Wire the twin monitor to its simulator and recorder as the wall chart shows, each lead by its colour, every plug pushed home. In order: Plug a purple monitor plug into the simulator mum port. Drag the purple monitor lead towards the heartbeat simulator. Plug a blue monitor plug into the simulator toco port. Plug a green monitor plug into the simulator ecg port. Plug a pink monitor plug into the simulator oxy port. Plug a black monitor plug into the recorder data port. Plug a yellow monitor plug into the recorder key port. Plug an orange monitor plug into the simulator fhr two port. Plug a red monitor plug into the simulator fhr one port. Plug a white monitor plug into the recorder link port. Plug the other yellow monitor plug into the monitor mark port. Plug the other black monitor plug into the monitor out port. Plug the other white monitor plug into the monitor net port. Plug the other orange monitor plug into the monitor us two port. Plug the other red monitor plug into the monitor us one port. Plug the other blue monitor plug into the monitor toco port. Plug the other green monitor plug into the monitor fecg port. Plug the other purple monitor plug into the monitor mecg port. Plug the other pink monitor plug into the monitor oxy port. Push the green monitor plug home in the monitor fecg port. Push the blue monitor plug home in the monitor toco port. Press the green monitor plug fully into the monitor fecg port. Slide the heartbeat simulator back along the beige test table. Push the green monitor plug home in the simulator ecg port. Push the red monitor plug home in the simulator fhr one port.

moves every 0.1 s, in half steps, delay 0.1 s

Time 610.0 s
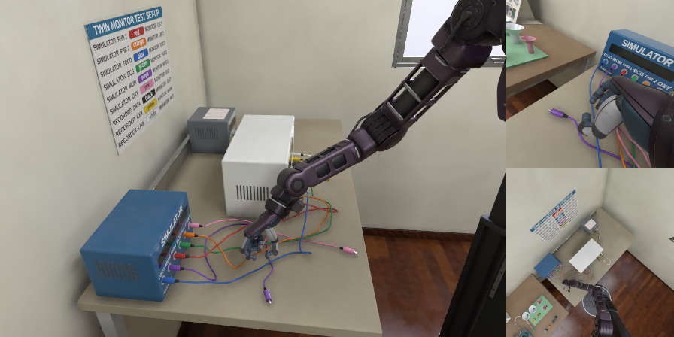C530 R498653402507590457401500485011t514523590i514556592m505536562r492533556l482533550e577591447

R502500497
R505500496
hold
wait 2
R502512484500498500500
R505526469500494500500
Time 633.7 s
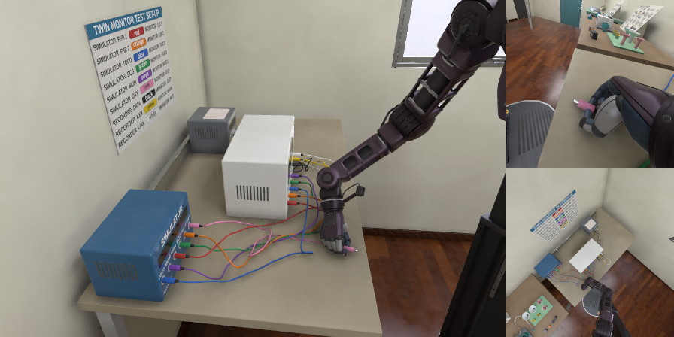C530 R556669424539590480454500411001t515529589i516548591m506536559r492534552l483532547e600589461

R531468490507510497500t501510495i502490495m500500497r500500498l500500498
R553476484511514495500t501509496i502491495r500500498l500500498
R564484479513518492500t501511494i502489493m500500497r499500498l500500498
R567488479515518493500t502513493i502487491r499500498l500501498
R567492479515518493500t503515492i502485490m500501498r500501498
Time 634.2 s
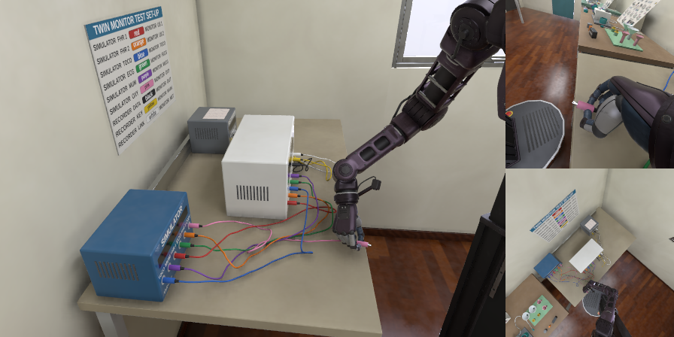C530 R567663422540590483445510417001t514529590i518548591m506536554r492534549l483533544e614584467

R566492480515518493500t503517490i501484489
R566492480513520492500t504518489i503483488m500501499r500501499l500501499
R566492480515518493500
R566492480515518493500r499501499
R563492481515518493500l500501500e571490472
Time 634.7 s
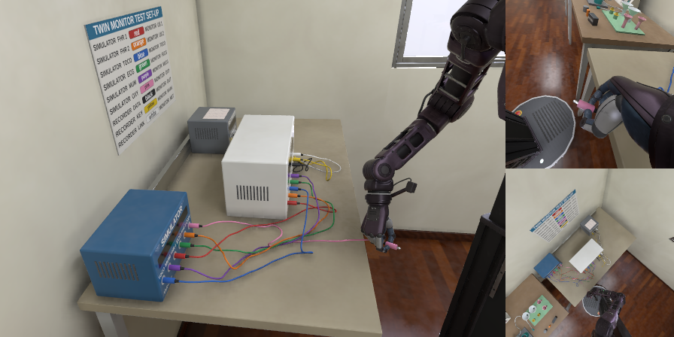C530 R585660417543590489433523429001t515529589i515548591m506538553r492535548l482534543e631580466

R552494483512514494500e561492470
R539494486508510496500t502516491i503484489
R520498492504506498500t501511494i502488493r500501499
R507500497t501507497i501492496m500501499l500500499
hold
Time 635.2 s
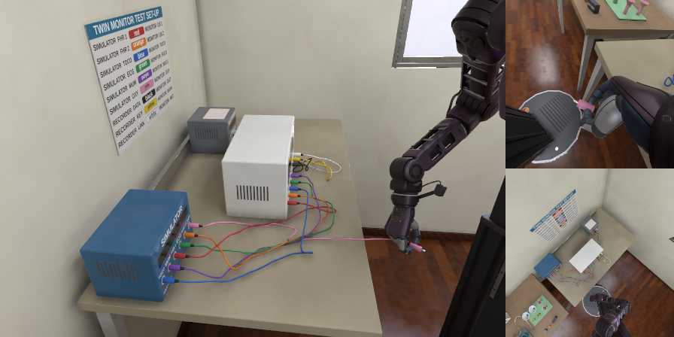C530 R595659415545589491427530439002t515529589i517548591m506538553r491536547l482535543e641579461

hold
Rm500500501l500500501
hold
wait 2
R498500499501502498500
R494496513502512497500
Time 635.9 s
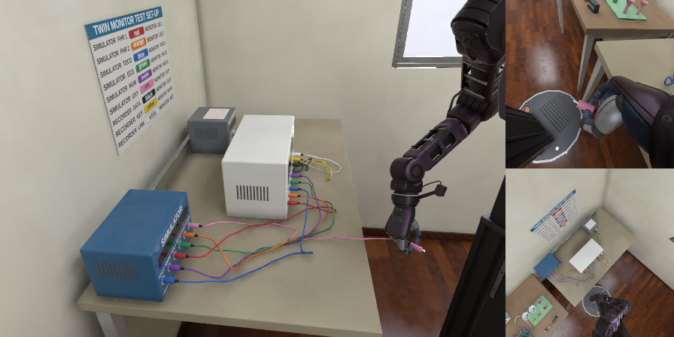C530 R595659415545589491427531439003t515528590i515548591m506538553r491536546l481535543e641579461

R489490529502524494500
R485484546503538490500
R482480556504548488500
R479480561504552488500
R478480565505554486500
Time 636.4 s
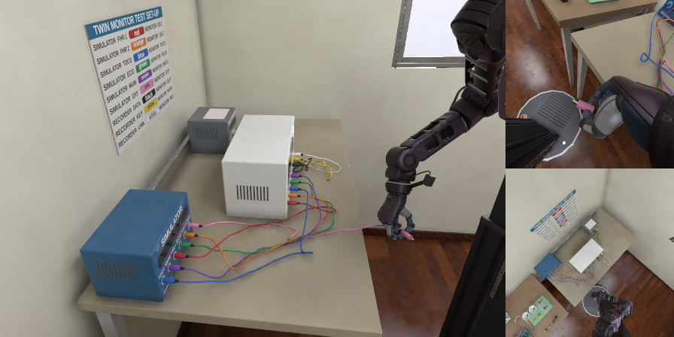C530 R591655427547585477414539467003t516528590i515548591m506538553r491536546l481535543e645575462

R477480567503556485500t501510496i502490494
R479480568504554488500t501509496i502491494
R477482570505554489500t501508497i501492495
R475482570506554492500t502509496i502491495e511502488
R473484572506556495500t501511495i502489494
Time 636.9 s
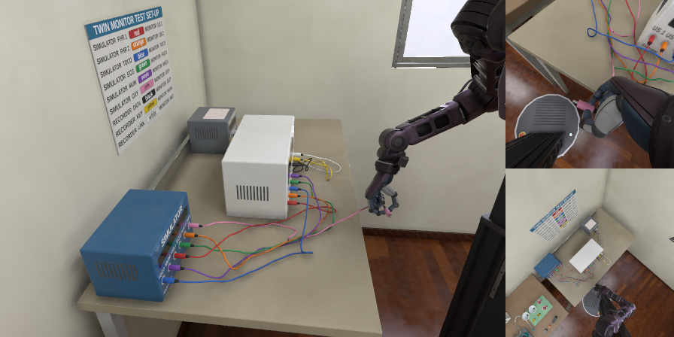C530 R585650445540581457413549512003t516528590i515548591m506538553r491536546l481535543e648573462

R472486574508556496500t501509496i502491495
R472488574510556497500t500513494i501488493
R470490577510556500500t501515493i500486492
R469492578510554503500t501513494i501488493
R466492579513554506500t502514492i501486491
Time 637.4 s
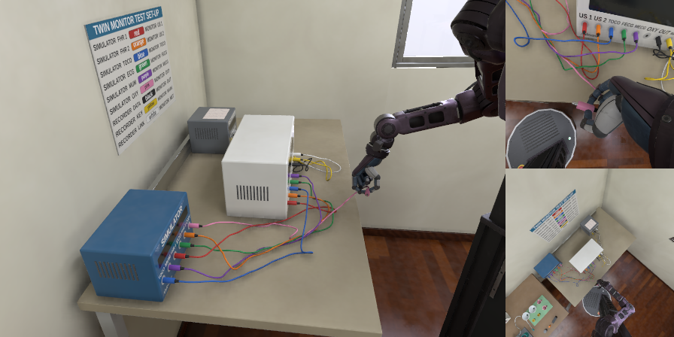C530 R577647465516584448432547556002t514529590i517548592m506538553r491536546l481535543e647576459

R466494579514554508500t503516491i502484489
R464496578514554508500t503518490i503483488
R461500575516552509500t504520488i504481486
R457502575519552511500
R451504573520552514500
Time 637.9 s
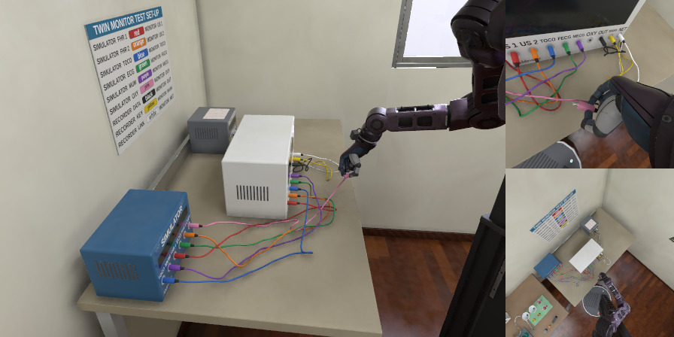C530 R566646486486590458463534586002t513529590i515547591m506538553r491536546l481535543e640584454

R447506571520550517500
R444510568523548519500
R440512568525548520500
R435516564527546521500
R433520560527542521500
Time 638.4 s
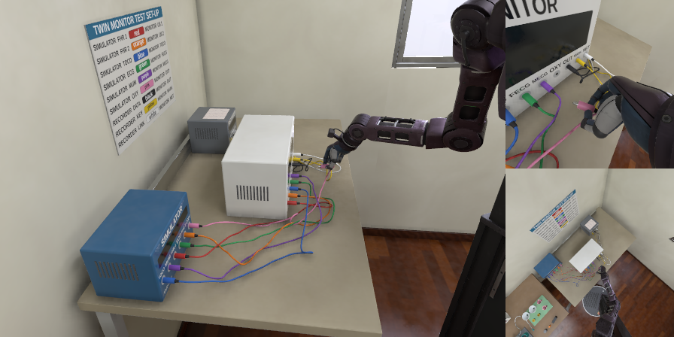C530 R551649505458590487500514599002t514529590i515547591m506538553r491536546l481535543e622595446

R436532545518530516500
R441542527511518508500
R455538512
R468530504
R483516500
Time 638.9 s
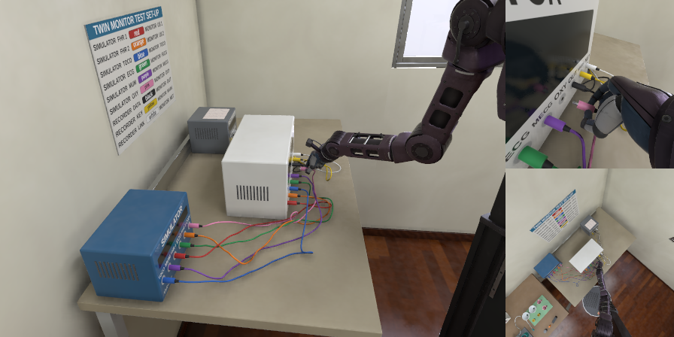C530 R538659513451587502515506599002t514529590i515547591m506538553r491536546l481535543e603598443

Rt502516491i503485490
Rt501511495i502489494m500500499l500500499
Rt502509496i502491495
R500498497t502509496l501500500
hold
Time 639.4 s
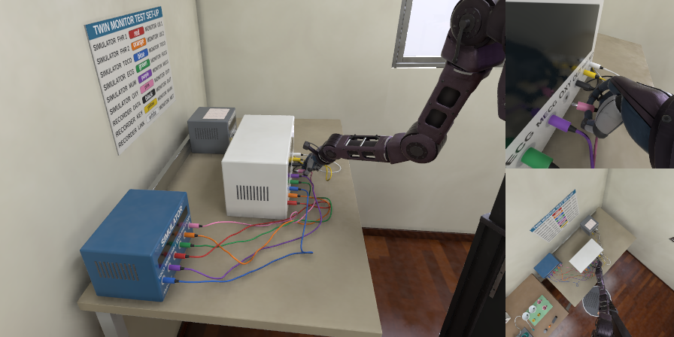C530 R537659513451587502515506599002t513528590i518548592m506538552r491536546l481535542e601598443

hold
hold
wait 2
R502498501492508501500
R502498501484516501500
R502498501483518500500
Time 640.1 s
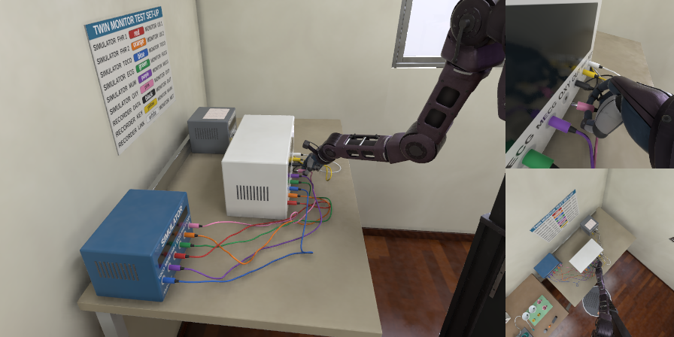C530 R537659513450587500520511597002t513528590i518547592m506538552r491536546l482535542e600598444

R503500500484516498500
R503500500490510500500
hold
hold
hold
hold
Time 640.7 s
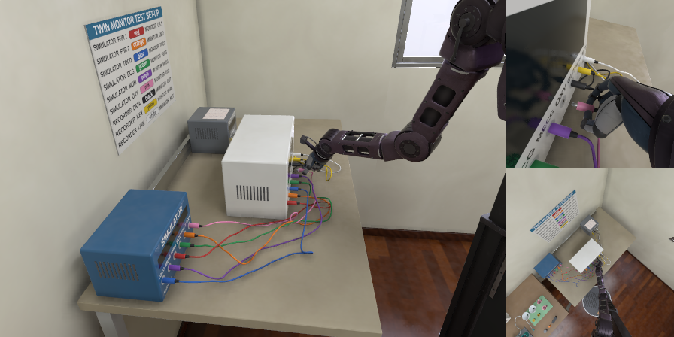C530 R538659513450587497527518595002t513528590i518547592m506538552r491536546l482535542e598597444

R501498498
hold
R501498498
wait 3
R493498500
R484500501500498503500
R483500500
R486498500
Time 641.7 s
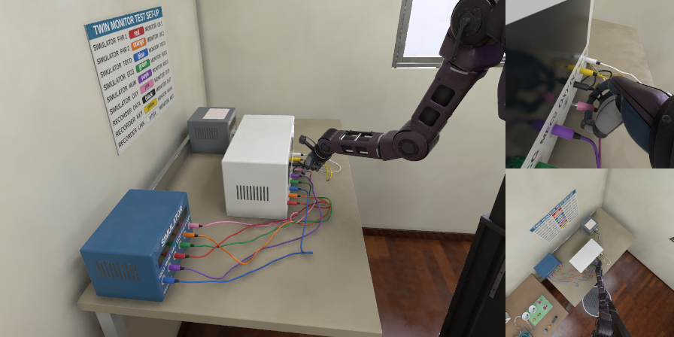C530 R535659514449586497526519595002t513528590i518547592m506538552r491536546l482535542e597597445

R488498499
R488500499t502512494i500488493m500500501
R490500500t502510495i500490494
R491498499t502512494i500488493
R491498499t503514493i501486491
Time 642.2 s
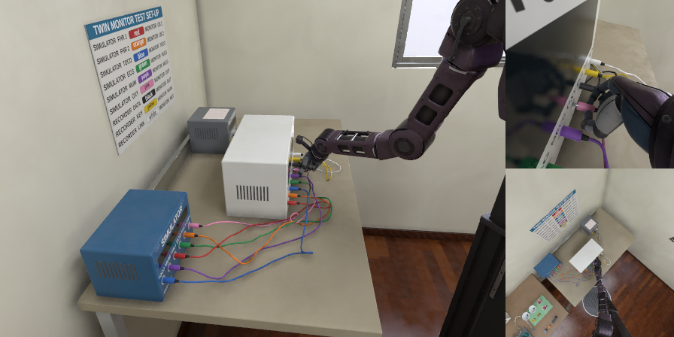C530 R533659514449586497526519595002t513528590i517547592m506538553r491536546l482535542e594596446

R490498497t504516492i502485490
Rt504518490i502483488
R491498499t505519489i503482487
Rt506520488i504481486
hold
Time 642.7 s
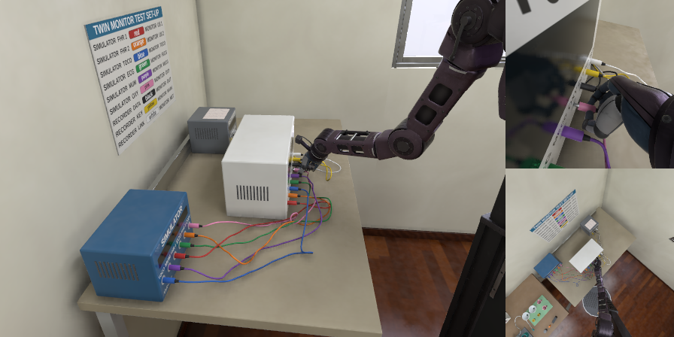C530 R533659514449586497526519595001t511529590i516547592m506538553r491536546l482535542e594596446

hold
R498498499
R506500499
R512500496
R518500496t505518489i504483488
R518500496t504517491i503484490
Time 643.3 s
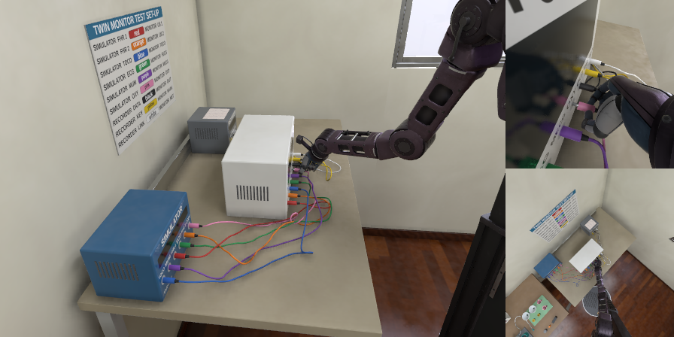C530 R534659514449586497526519595002t513529590i516547592m506538553r491536546l482535542e596597445

R518500496t503512494i502488493m500500499
Rt503510496i502490495
hold
Ri501489494
hold
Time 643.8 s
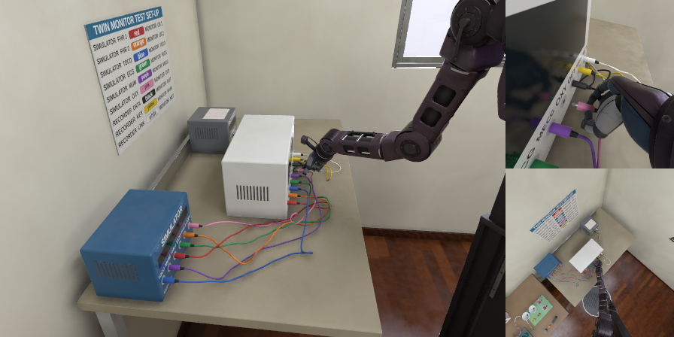C530 R537659513449586497526519595002t513528590i517547593m506538552r491536546l482535542e598597445

hold
hold
hold
R491496499500500497500
R484496501499498494500
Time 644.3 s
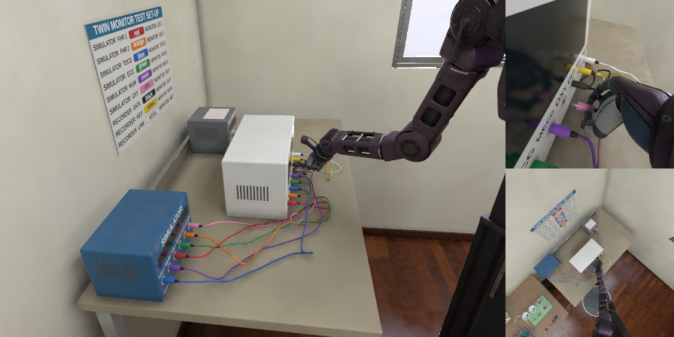C530 R537659513449586497526519595002t513528590i517547593m506538552r491536546l482535542e598597445

R484496501
R488498499
R490500497
R488498499
R490498500
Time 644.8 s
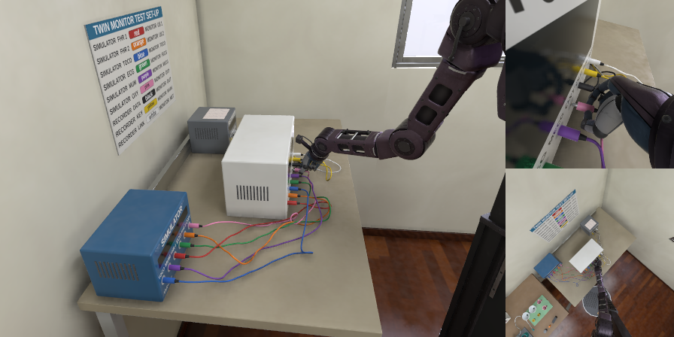C530 R534659514451587496526519595002t513528590i517547593m506538552r491536546l482535542e594596446

R491498499t503512495i501488493m500500501
R490498497t504514493i501487491
R490498497t504516492i502485490
R491496499t504518490i504483488
Rt505520489i504482487
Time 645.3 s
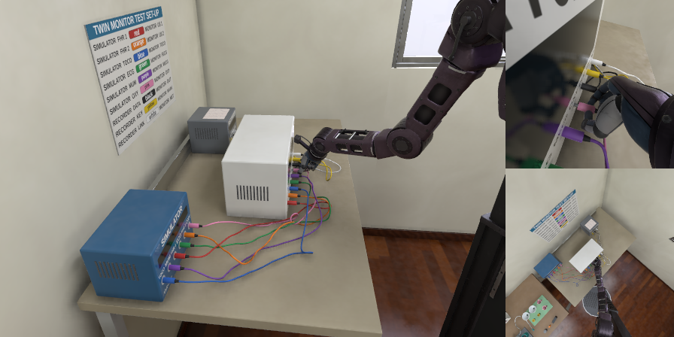C530 R533659514451587496526519595002t512528590i516547592m506538553r491536546l482535542e593596446

Rt505521487i504480485
hold
hold
R492498497502500501500
R492496494503504510500
R490496493503506520500
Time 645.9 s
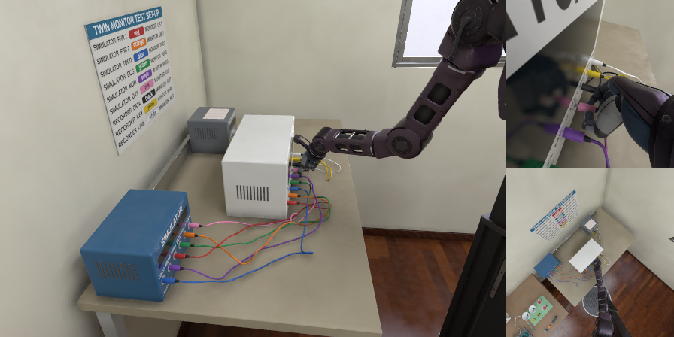C530 R533659514451587497526518595001t511529590i516547592m506538553r491536546l482535542e594596445

R487494494504504525500
R486494495504502525500
R488494496503500510500
R488492496503500490500
R488494496515500486500
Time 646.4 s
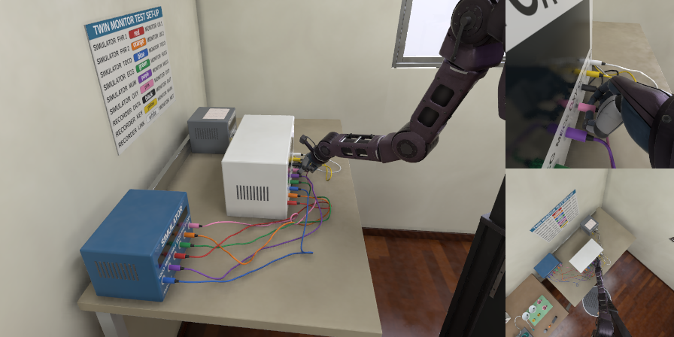C530 R532658514440580500527520594001t511529590i516548592m506538553r491536546l482535542e595597443

R488494496523500492500e487502484
R488496496507500500500
R487496498488498504500
R487496498496498502500
R485494497514498498500
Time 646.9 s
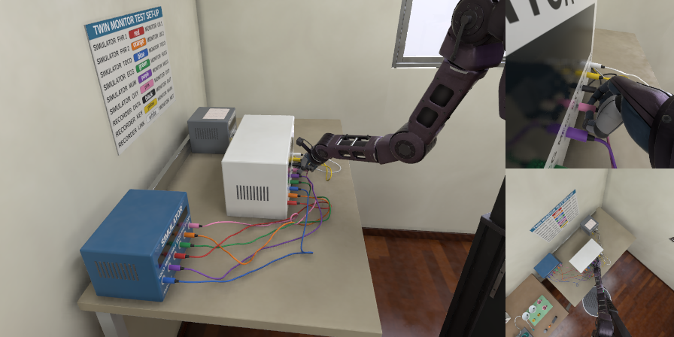C530 R532658514444583502528516595001t511529590i516548592m506538553r491536546l482535542e594597443

R483496496506500499500
R482496497488500504500
R482496497498500503500
R482494497517498500500
R481494496513498499500
